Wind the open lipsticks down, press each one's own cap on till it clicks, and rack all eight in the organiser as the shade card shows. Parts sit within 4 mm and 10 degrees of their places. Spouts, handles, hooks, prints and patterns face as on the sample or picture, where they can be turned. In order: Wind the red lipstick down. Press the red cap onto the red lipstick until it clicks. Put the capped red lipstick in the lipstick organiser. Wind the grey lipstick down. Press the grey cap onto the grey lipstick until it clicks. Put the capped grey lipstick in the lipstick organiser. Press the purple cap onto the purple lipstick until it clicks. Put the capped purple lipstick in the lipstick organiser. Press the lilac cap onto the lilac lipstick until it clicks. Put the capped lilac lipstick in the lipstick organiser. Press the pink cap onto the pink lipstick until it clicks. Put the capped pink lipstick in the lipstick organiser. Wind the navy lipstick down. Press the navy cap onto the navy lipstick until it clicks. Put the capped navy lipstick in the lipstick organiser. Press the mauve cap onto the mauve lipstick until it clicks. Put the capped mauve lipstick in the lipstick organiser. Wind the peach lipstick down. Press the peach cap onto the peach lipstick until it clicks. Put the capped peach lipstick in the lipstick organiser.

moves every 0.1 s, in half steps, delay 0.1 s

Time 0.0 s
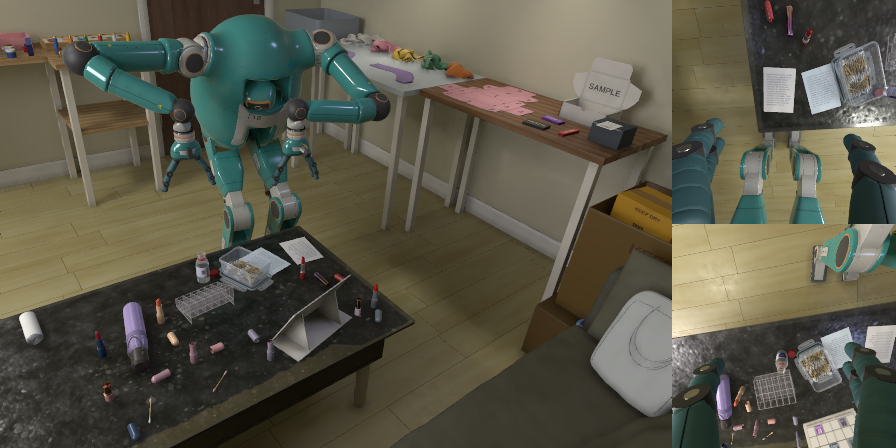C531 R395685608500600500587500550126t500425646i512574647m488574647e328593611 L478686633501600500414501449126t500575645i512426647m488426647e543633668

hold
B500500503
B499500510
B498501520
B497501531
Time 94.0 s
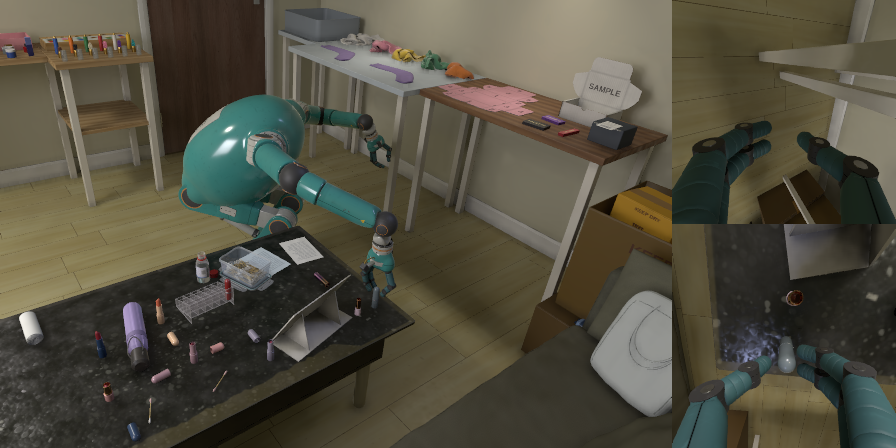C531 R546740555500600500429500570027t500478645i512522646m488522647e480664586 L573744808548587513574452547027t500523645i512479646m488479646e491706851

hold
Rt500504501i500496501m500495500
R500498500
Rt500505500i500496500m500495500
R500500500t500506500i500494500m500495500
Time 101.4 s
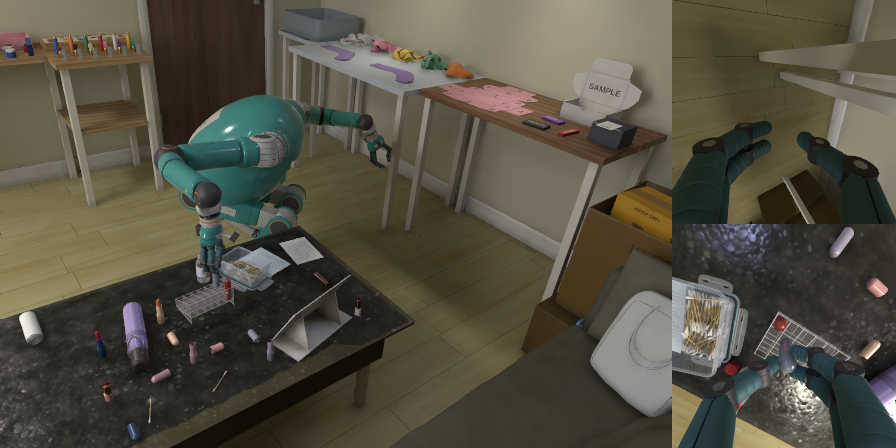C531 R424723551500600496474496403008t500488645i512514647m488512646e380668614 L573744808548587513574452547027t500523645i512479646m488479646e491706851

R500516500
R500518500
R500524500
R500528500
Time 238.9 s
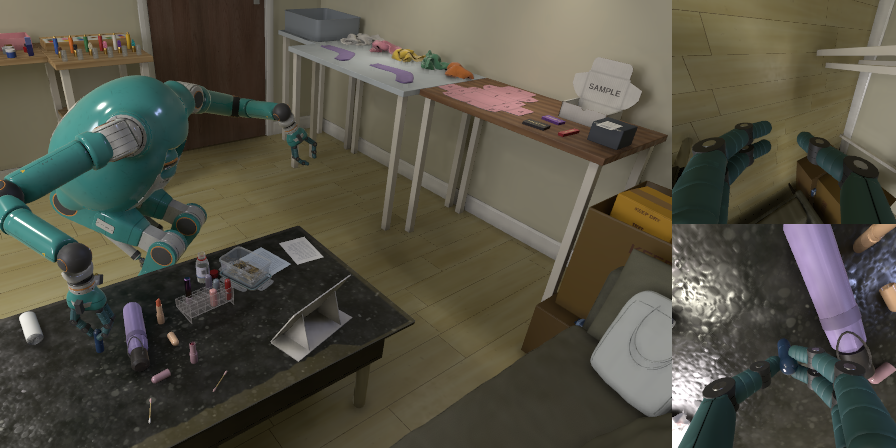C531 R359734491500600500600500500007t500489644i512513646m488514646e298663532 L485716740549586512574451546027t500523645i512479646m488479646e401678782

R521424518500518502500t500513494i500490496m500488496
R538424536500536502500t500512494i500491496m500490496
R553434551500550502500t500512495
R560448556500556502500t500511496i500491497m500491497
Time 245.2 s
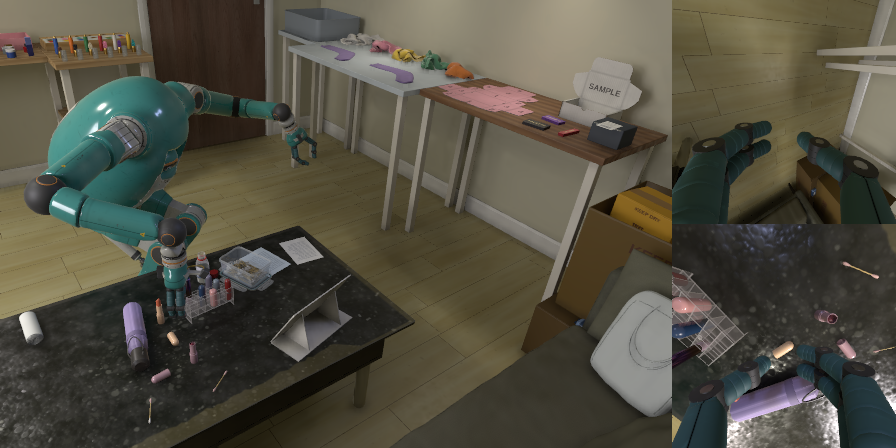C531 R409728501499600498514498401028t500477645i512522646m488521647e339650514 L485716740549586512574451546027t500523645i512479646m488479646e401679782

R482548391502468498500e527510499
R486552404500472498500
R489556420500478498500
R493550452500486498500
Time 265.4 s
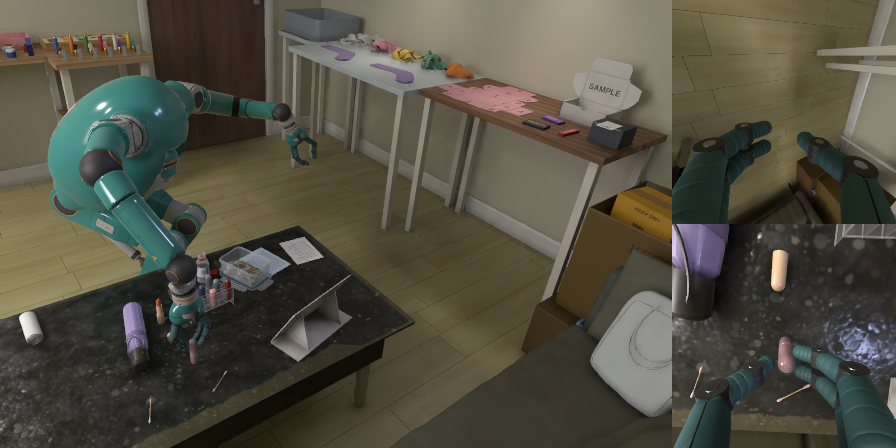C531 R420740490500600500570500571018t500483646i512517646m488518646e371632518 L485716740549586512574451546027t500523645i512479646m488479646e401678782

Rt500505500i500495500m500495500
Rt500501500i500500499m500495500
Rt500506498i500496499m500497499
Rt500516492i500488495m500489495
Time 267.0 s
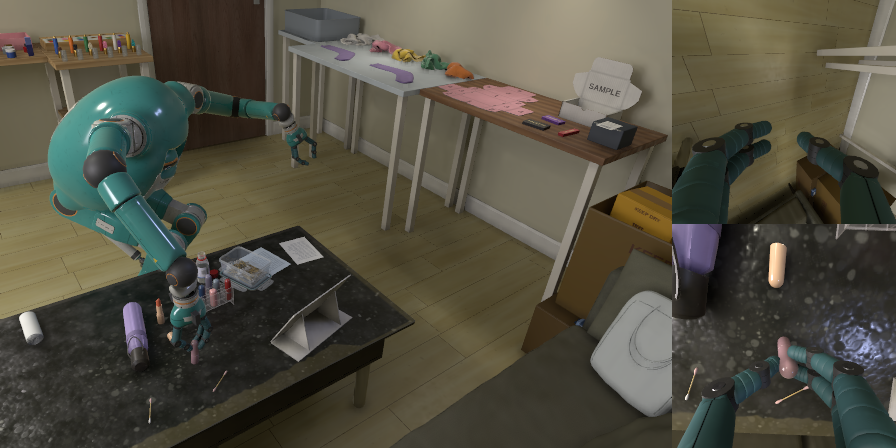C531 R421742489501600500570499571007t500489644i512512645m488514646e373633519 L485716741549586512574451546027t500523645i512479646m488479646e401679782

R494502501
R496494501
R496486499
R498478500
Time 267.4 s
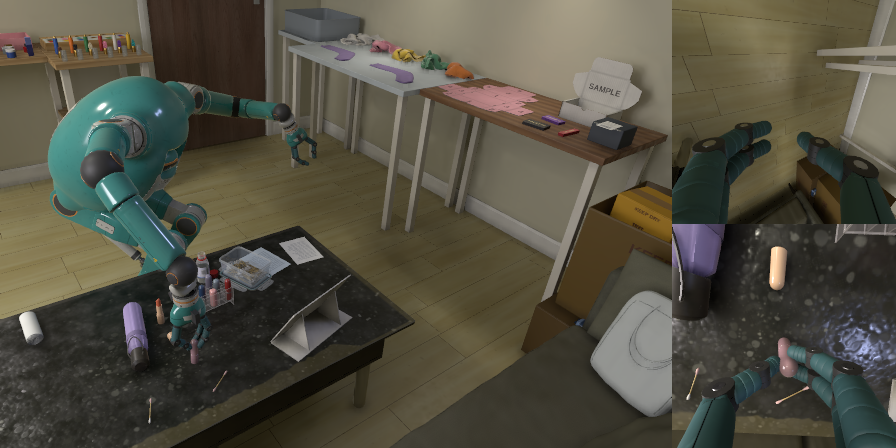C531 R420741490500600500570500571006t500490644i512512646m488514646e371633518 L485716740549586512574451546027t500523645i512479646m488479646e401679782

R500478500
R502484500
R500490500
hold
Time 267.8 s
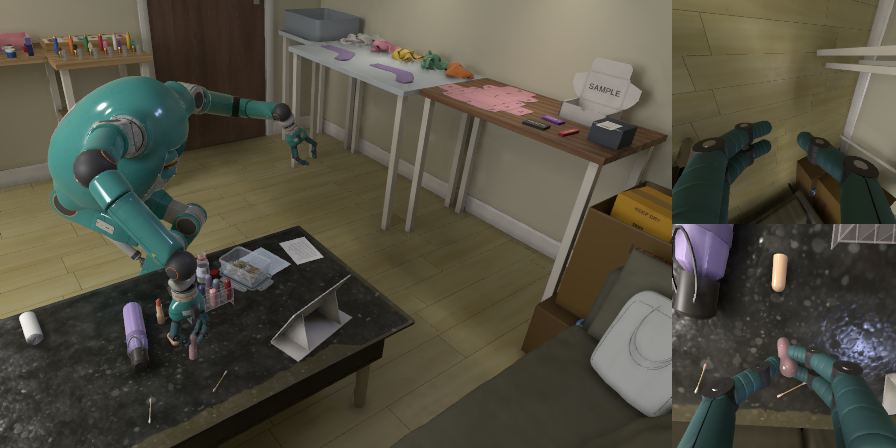C531 R420736490500600500570500571006t500490644i512512646m488514646e368632517 L485715740549586512574451546027t500523645i512479646m488479646e401679782

hold
hold
R500490500t500519490i500484493m500482492
R500478502500496500500t500516492i500487494m500485494
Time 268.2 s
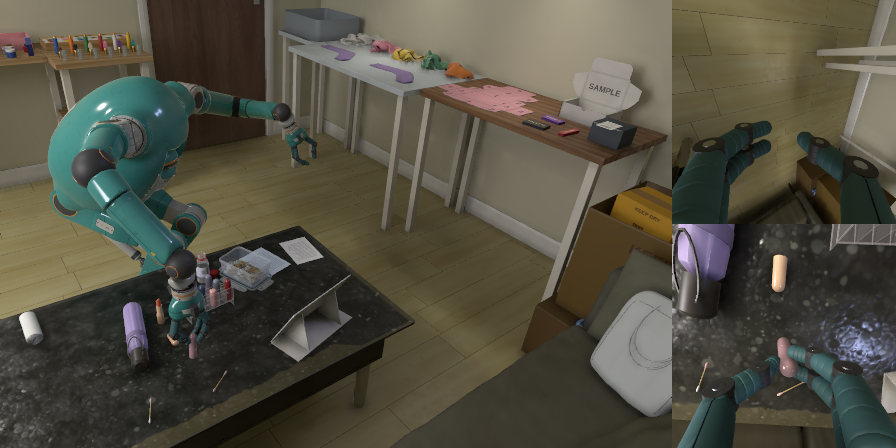C531 R420735489500600500570500571007t500489644i512512646m488514646e367632517 L485716740549586512574451546027t500523645i512479646m488479646e401679782

R497456516502480500500t500514494i500489496m500487495
R492438529502458500500t500512495i500490497m500488496
R488440540502438500500t500512495i500492497m500489496
R485456548502426502500t500511495m500490496e452504495
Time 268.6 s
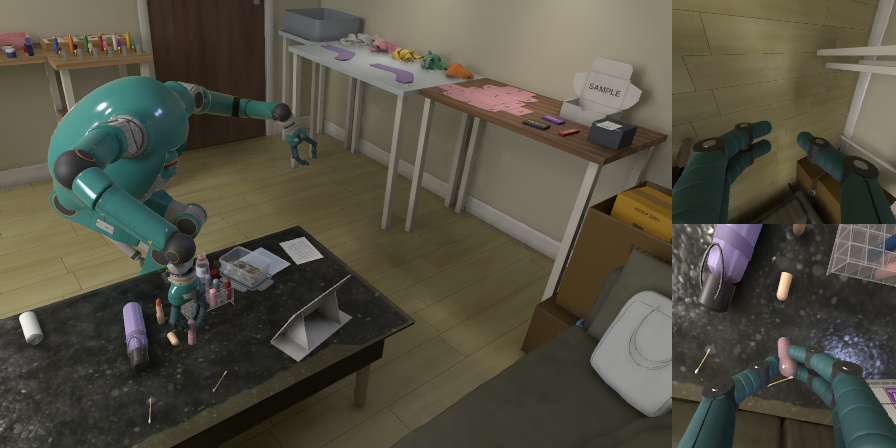C531 R419724495500600501546500589008t500488644i512512646m488514646e355633515 L485715740549586512574451546027t500523645i512479646m488479646e401679782

R486470550502422502500t500510496i500492497e466502497
R486478552502422500500i500493497m500491497e470504498
R486482552502422500500e474506499
R484486552504422501500e480502500
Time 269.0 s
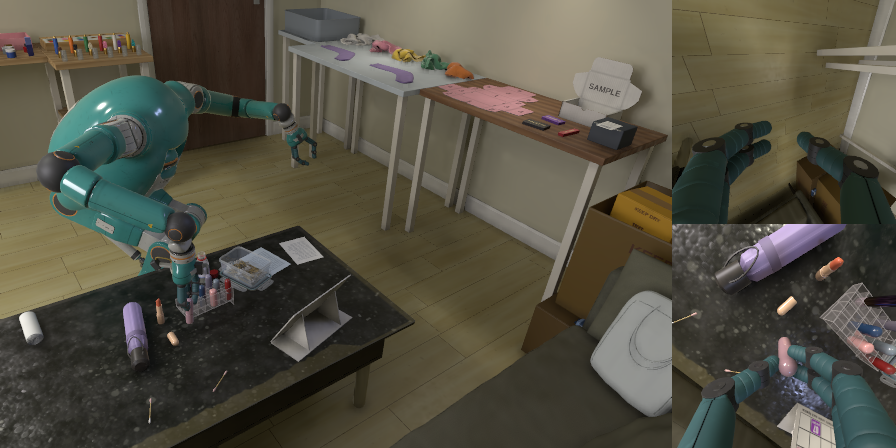C531 R416718507498600501488499599008t500488645i512512646m488514646e348634514 L485716740549586512574451546027t500523645i512479646m488479646e401678782

R486490552504422501500t500510496i500494497m500492497e484506499
R486492552504420501500e486506499
R486494552504420499500e490504500
R484498552506422499500e490504500
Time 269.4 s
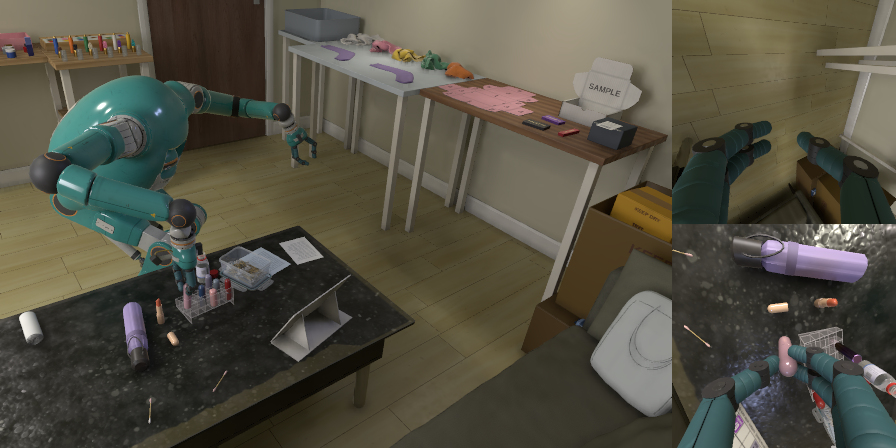C531 R413716518496600502434496575008t500488645i512512646m488514646e344635514 L485716740549586512574451546027t500523645i512479646m488479646e401678782

R486502552506422499500e494500501
R484508552506422501500
R486516550506424499500
R487524544506430499500
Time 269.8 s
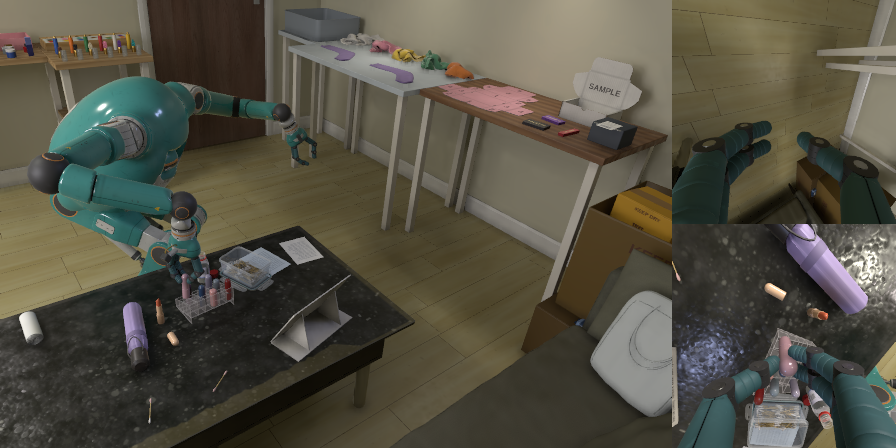C531 R410718530494600504403493524008t500488645i512512646m488514646e344635514 L485715740549586512574451546027t500523645i512479646m488479646e401679782

R490532531504452499500
R494532519502474498500
R498520508502490500500
hold
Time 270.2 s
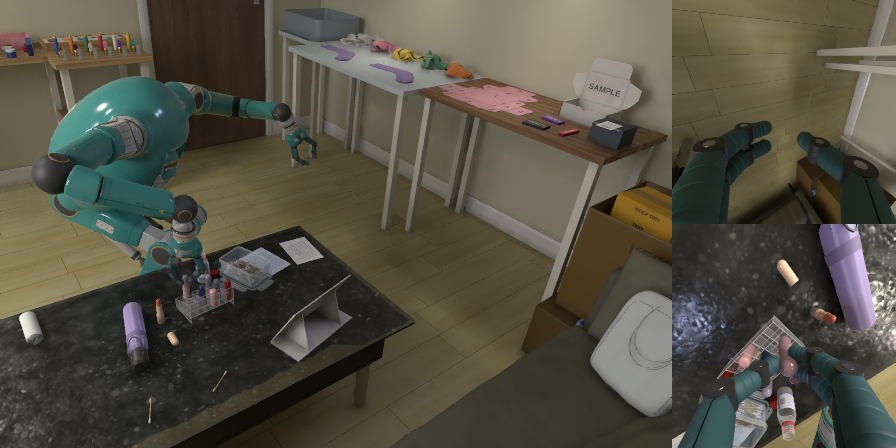C531 R408724535493600504400493499008t500488645i512512646m488514646e347635514 L485716740549586512574451546027t500523645i512479646m488479646e401679782

R500500500500500500500
hold
hold
R500504500500502498500
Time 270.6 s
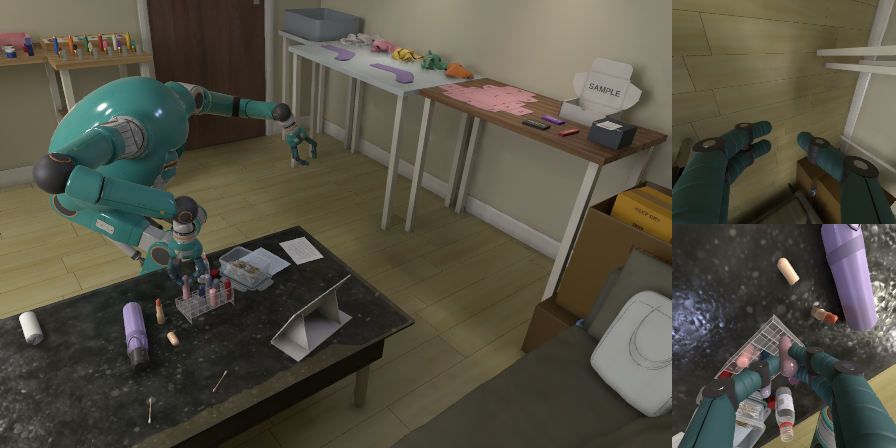C531 R408724535493600504400493499008t500488645i512512646m488514646e347635514 L485716740549586512574451546027t500523645i512479646m488479646e401679782

R500508500503502494500
R498512500
R498514500
R500516500
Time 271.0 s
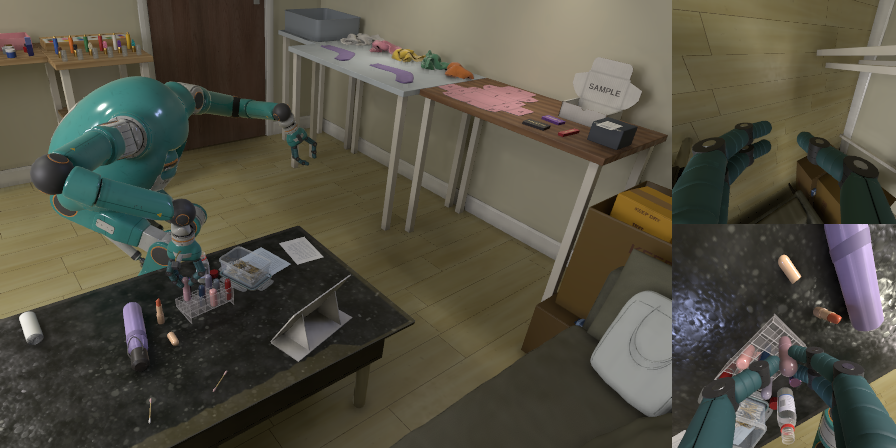C531 R408726535495600506400495500008t500488645i512512646m488514646e346635514 L485716740549586512574451546027t500523645i512479646m488479646e401679782

R500518500
R500524500
R500528498
R500528498e526488503
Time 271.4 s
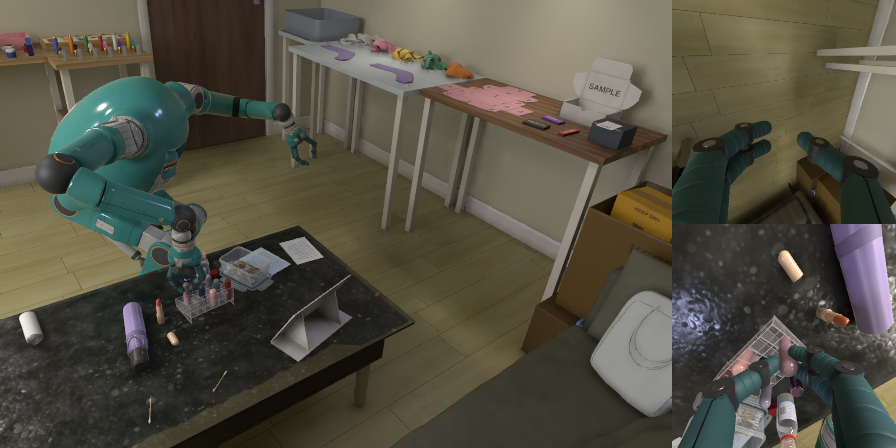C531 R408731535495600506400495500008t500488645i512512646m488514646e349635514 L485716740549586512574451546027t500523645i512479646m488479646e401679782

R500526500e526488503
R500518502e516496501
R500512500e508502500
hold
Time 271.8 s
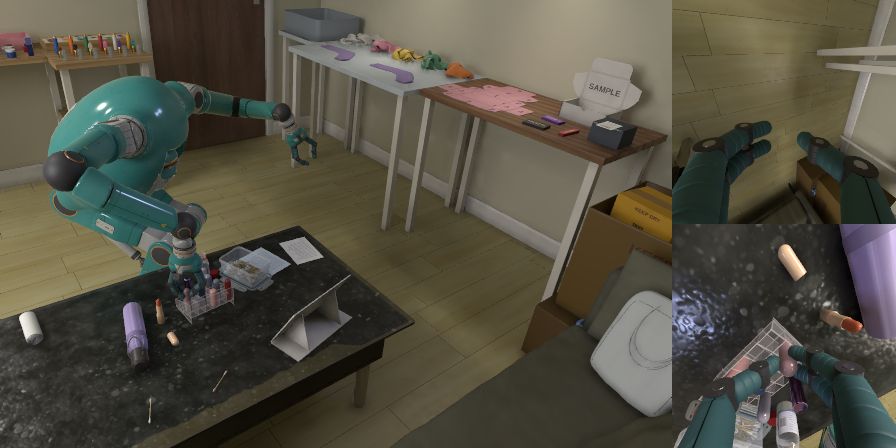C531 R408736535495600506400495499008t500488645i512512646m488514646e353633515 L485716740549586512574451546027t500523645i512479646m488479646e401678782

Ri500494498
R500500500
hold
Rt500507497i500496499m500494498
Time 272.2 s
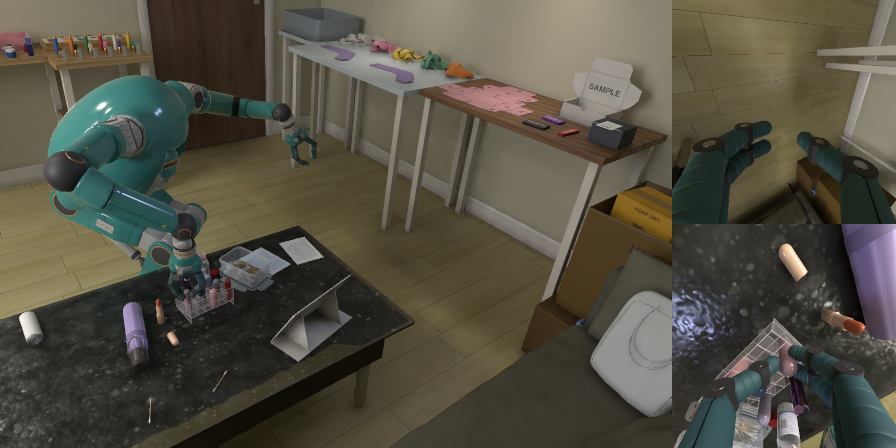C531 R408736535495600506400495500008t500488645i512513646m488514646e353633515 L485716740549586512574451546027t500523645i512479646m488479646e401678782

Rt500502499i500498499m500498499
R500498500t500499500i500501500m500501500
Rt500498500i500502500m500502500
Rt500497500i500503500m500503500
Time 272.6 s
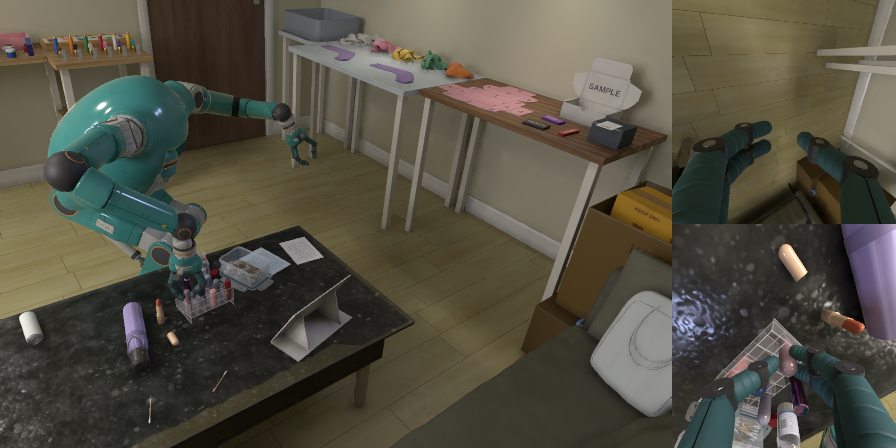C531 R408736535495600506400495500012t500486645i512514646m488516647e353633515 L485716740549586512574451546027t500523645i512479646m488479646e401678782

Ri500503500
R500498500t500498500m500502500
R500492500t500498500m500500499
R500484500t500497500i500501500m500499500
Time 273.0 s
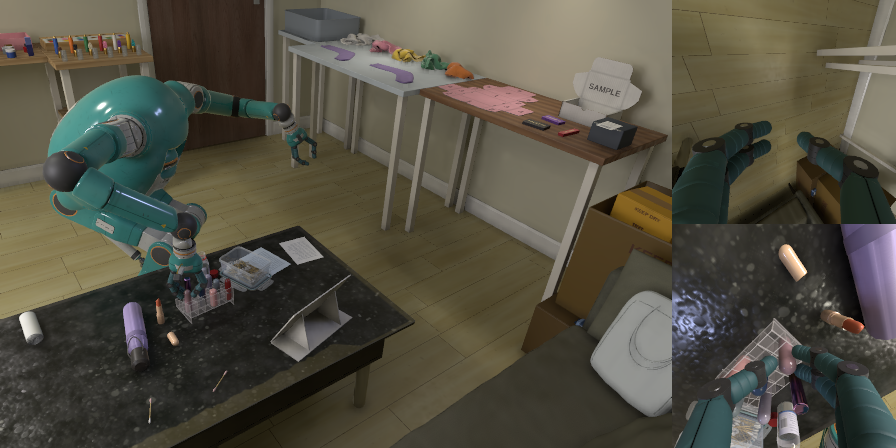C531 R408735535495600506400495500017t500484645i512517646m488518646e352633515 L485716740549586512574451546027t500523645i512479646m488479646e401678782

R500466500
R494452497498502500500i500501500
R466452485496512499500
R438462472494524497500e395518508
